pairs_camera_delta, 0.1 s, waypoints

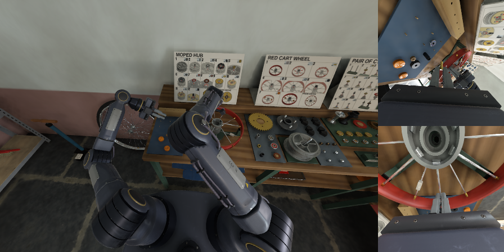R 49 -9 766, -28 58 76, 0 79 -61, 2. L -147 -57 752, 80 37 48, 50 -85 -19, 8. Base. Head 5 52. Camera 678, 0 -61 -79

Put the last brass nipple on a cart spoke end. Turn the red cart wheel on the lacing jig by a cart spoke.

R: position x=-1 y=+15 z=-12 rotation rx=-0.4 ry=-6.0 rz=-7.3 grip=-2 | L: position x=+22 y=+22 z=-16 rotation rx=+14.8 ry=+5.7 rz=+8.2 grip=-8 | base forward=+0 left=+0 turn_left=+0.0 | head pan=-0.5 tilt=-0.1
